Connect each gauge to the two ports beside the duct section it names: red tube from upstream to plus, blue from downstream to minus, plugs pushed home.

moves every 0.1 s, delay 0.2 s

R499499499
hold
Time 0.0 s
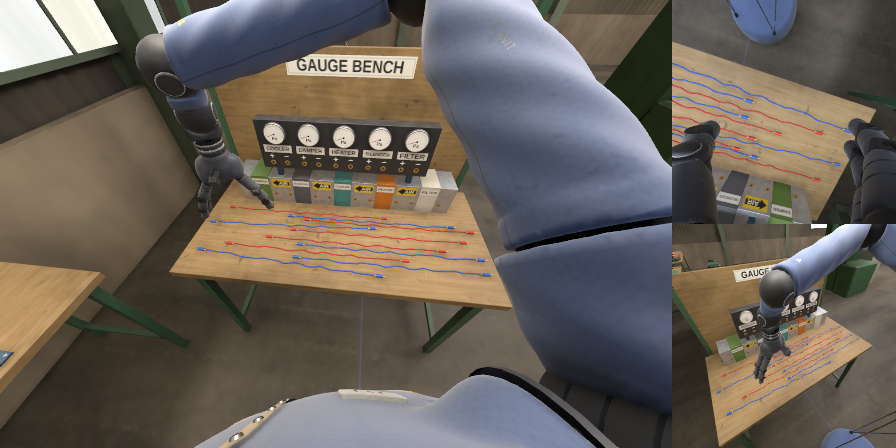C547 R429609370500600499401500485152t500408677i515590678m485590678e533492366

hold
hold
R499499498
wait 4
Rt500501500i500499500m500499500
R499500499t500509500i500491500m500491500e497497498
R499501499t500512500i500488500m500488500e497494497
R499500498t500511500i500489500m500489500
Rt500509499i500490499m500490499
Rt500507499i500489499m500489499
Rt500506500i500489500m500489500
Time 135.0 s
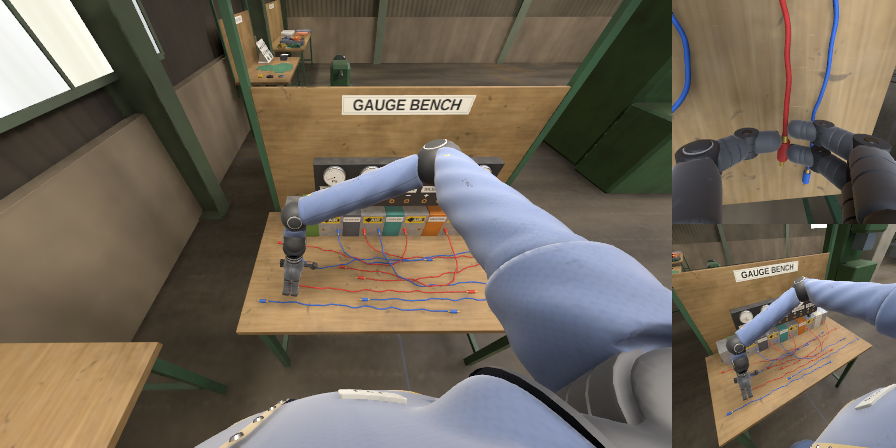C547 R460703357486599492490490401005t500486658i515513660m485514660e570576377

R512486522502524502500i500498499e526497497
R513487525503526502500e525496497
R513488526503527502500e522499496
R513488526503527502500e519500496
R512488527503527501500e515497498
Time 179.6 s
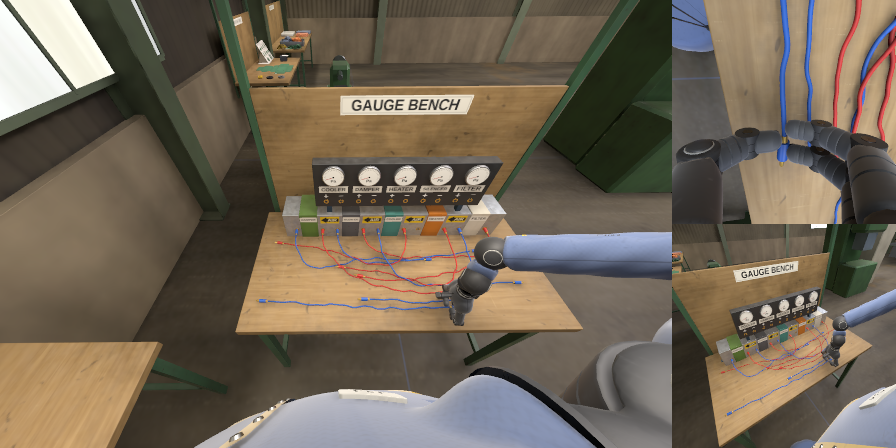C547 R610708335513599509506490599004t500486659i515510659m485514660e686563295

R499493499500499500500
R499489502500497500500
R499486505500494499500
R499483512500490499500
R499482518499486499500
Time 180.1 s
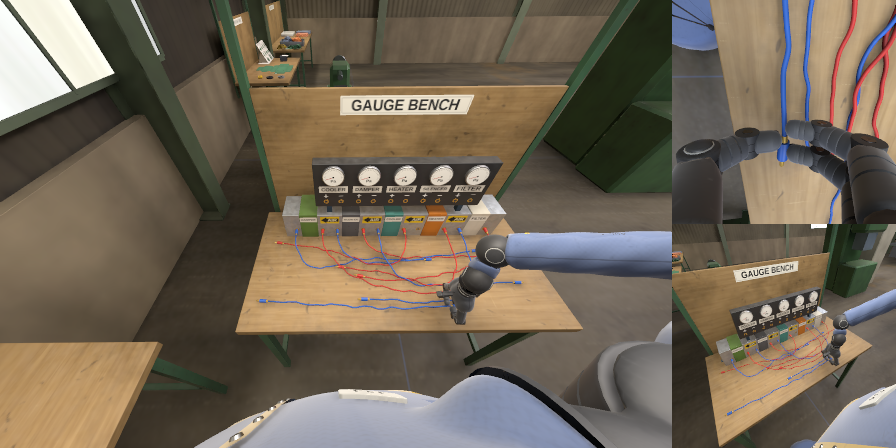C547 R610704336512599510501490600004t500486659i515511659m485514660e686562294

R499483526499482498500
R499485532499478498500t500506497
R499488536499476497500t500507496i500496498m500493497e496496511
R499489537500475497500t500508495i500495497m500492496e495494512
R498489538500475497500t500509495i500494497m500491496
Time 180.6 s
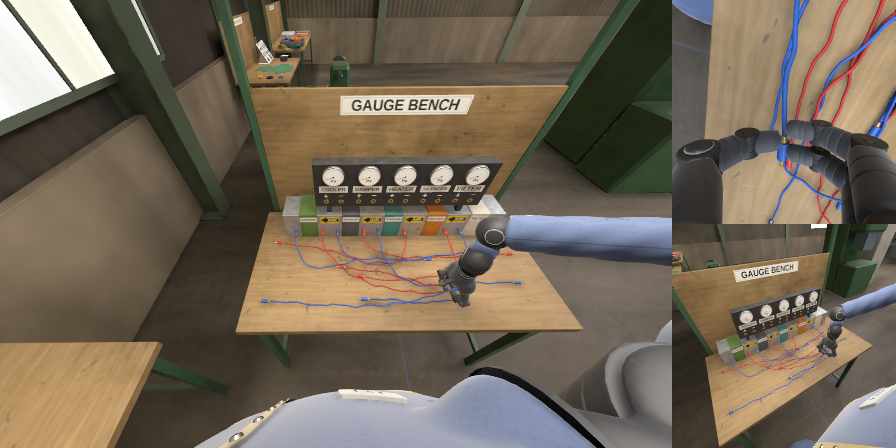C547 R610697351511599512466493594004t500486659i515511659m485514660e685560298

R499489537500475497500t500510494m500490496
R499490537500475497500t500511493i500493496m500489495
R499489538501474497500
R498489538501474497500
R499490537501475497500e497496509
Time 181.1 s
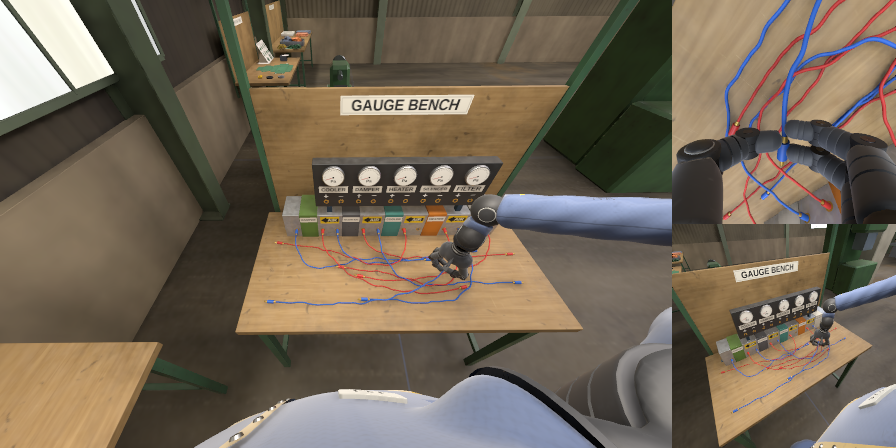C547 R610692372509598516426496567003t500486659i515510659m485514661e682558304

R499490537502475498500e495494509
R499491537502475498500
R497495534502478498500
R496500531502481498500
R494507528502485498500
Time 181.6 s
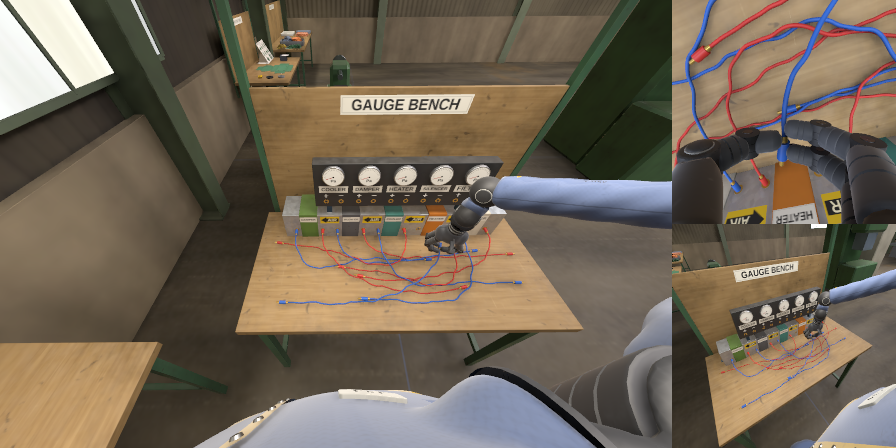C547 R609688393504598521404498527003t500486659i515510659m485514661e679556310

R492513525501489499500
R491518522501491499500
R490521521501493499500
R490522519501494500500
R491519517502495500500e487507517
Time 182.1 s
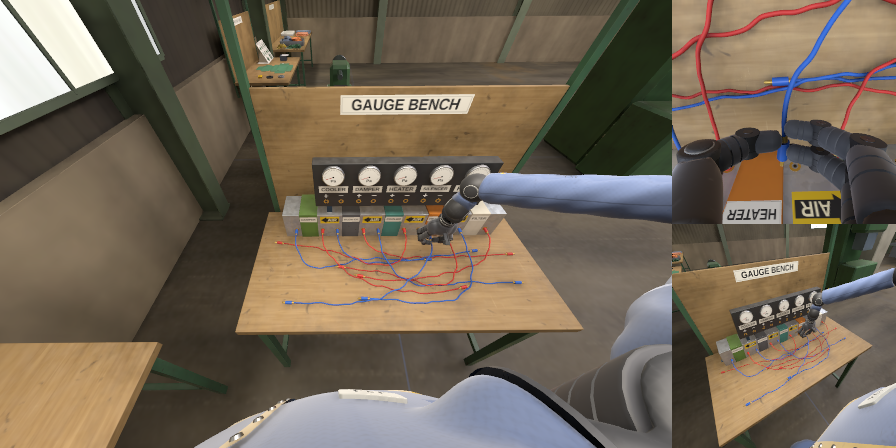C547 R606696406501597523400500507003t500486659i515510659m485514661e674559318

R493515513502496500500e489505514
R494510510501497500500e491508510
R496507506e494508506
R498503503501499500500t500508495i500496498m500491496e496504504
Rt500506497i500498499m500494497
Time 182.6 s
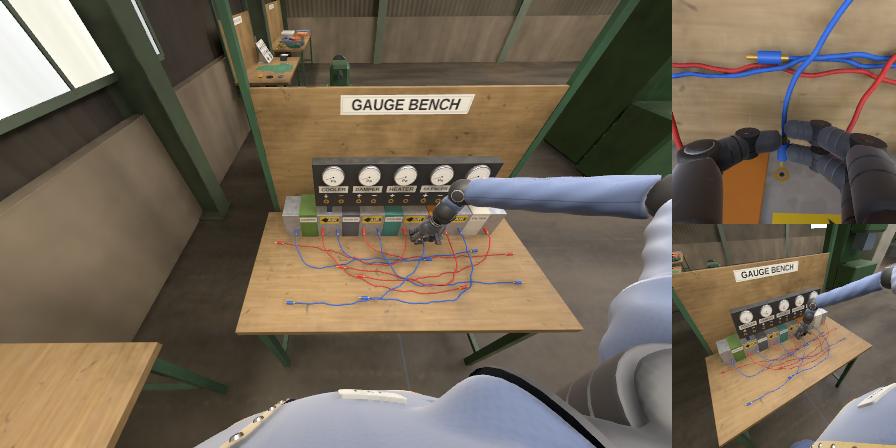C547 R602706414499597524400500499003t500486659i515510659m485514661e667563326

R499498499
hold
hold
hold
R499498502500499500500
R499498506500498499500
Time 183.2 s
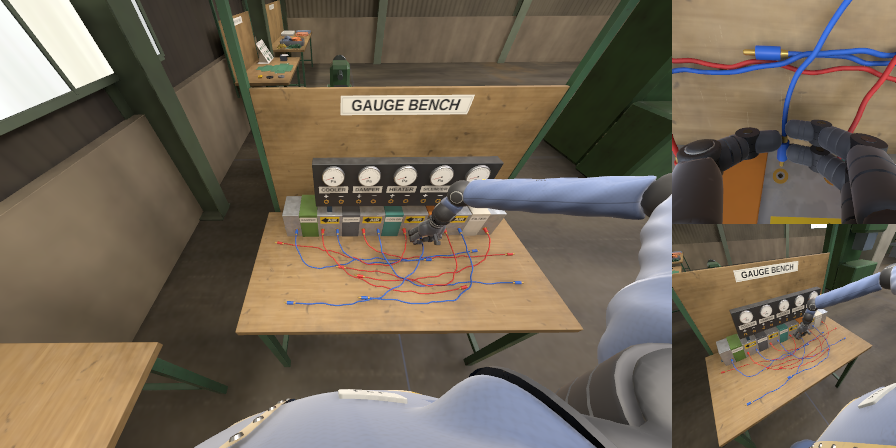C547 R602706415499597525400499499003t500486659i515510660m485514661e666564327

R499498508
R500498508500499500500
R501498507500499500500
R500497506
R499497505
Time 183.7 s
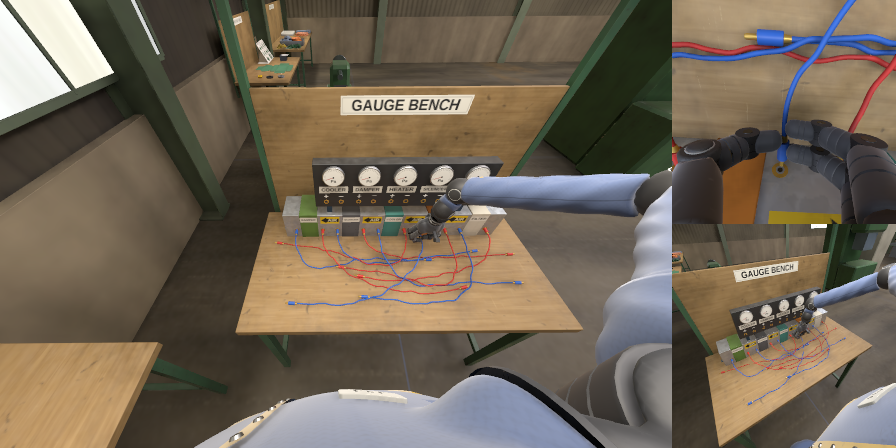C547 R602707419499597524400500496003t500486659i515510660m485514661e665564329

R498497504
R498496503
R499495502
R499495502t500507496i500496498m500493497
R499496502t500508495m500492496
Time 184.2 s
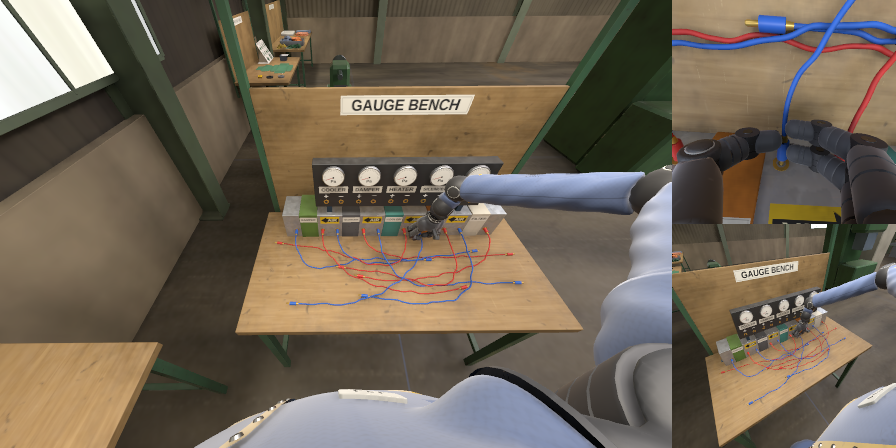C547 R602706421499597524400500496003t500486659i515510660m485514661e664564330

Rt500509494i500495497m500491496
R498497502t500510493i500494497m500490495
Rt500511493i500493497m500489495
Rt500512492i500493496m500489494
hold
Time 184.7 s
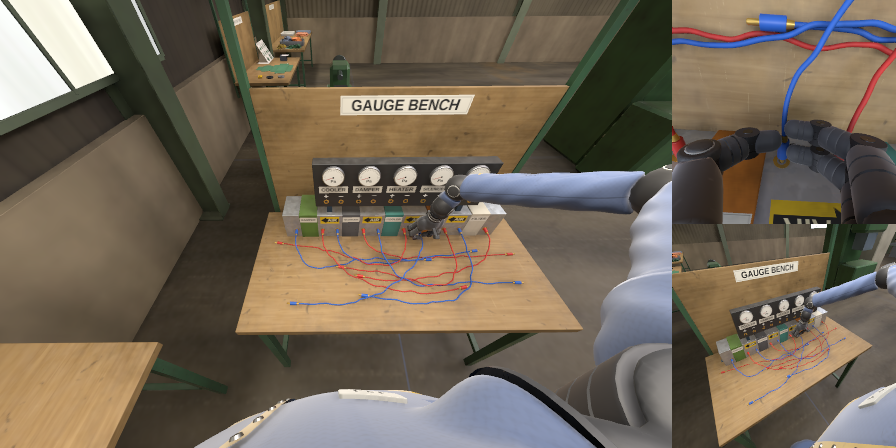C547 R602705422499597524400500496003t500486659i515510659m485514661e663564331

hold
hold
R498497503t500514491i500492496m500487493
R498497505t500520486i500487493m500482490
R498497506t500521485i500486492m500481489
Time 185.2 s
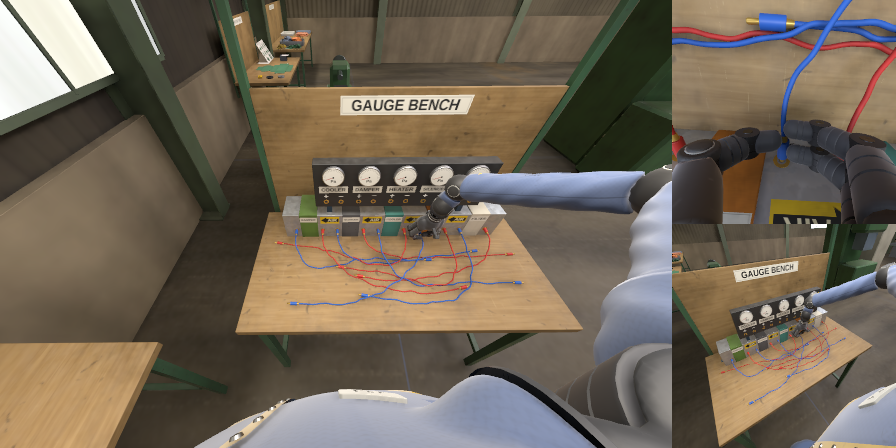C547 R602705422499597524400500496003t500486659i515509659m485514661e663564331

R498497507m500480489
R498497507t500522484i500487492
R498497508
R498497510
R498497510i500487492
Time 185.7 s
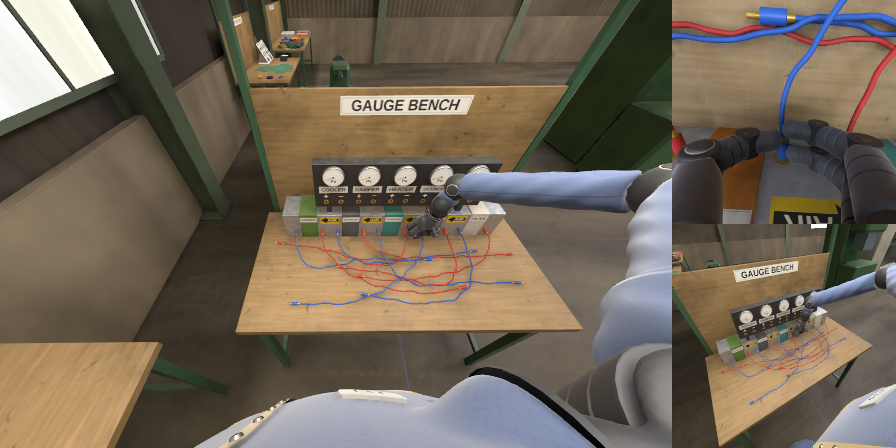C547 R602705424499597524400500496002t500486660i515507658m485514661e662564332

R498497510
hold
hold
hold
R498497504
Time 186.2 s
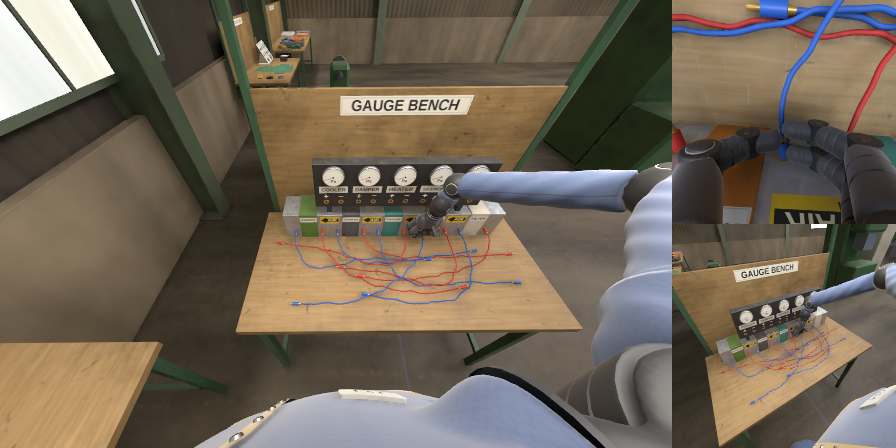C547 R602705425499597524400500496002t500486660i515507658m485514661e662564333

R498497502
R498498500t500515489i500493495m500486492
R498498498t500502495i500505499m500498496
Rt500492499i500513501m500507499
Rt500490499i500514501m500509499
R499496499t500490500i500513502m500509501
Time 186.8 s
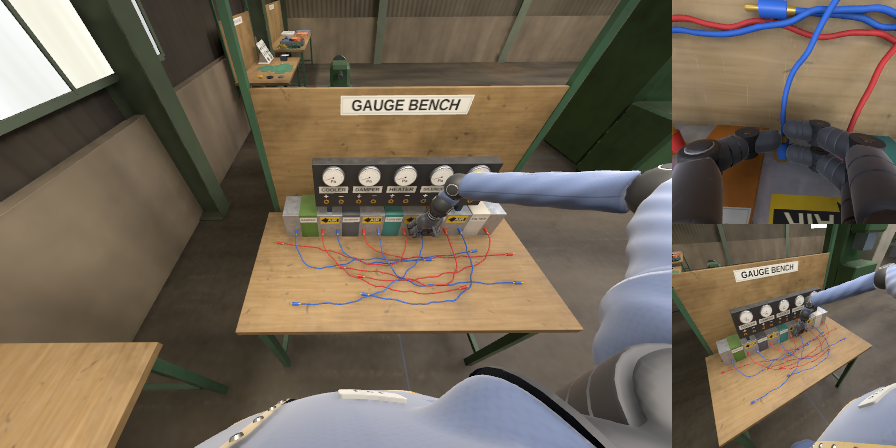C547 R602706424499597525400500497004t500485659i515510658m485514660e662564332

Rt500495500i500506501m500504500
R500496497t500499500i500501500m500501500
R500495497t500501500i500499500
R500491497
R499488495
